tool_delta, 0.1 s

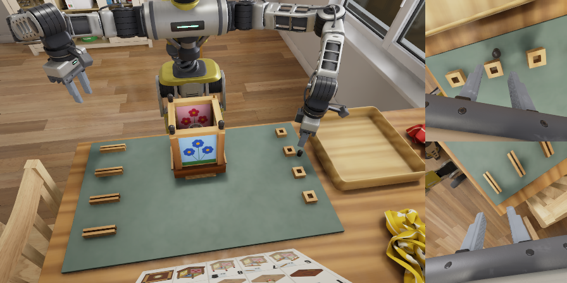R -378 449 577, 0 100 -1, -27 -1 -96, 34. L 306 629 563, 0 100 1, -36 0 -93, 40. Base. Camera 732, 0 75 66, 100 0 0

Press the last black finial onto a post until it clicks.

R500500500 L510498528499501500500 B500500500
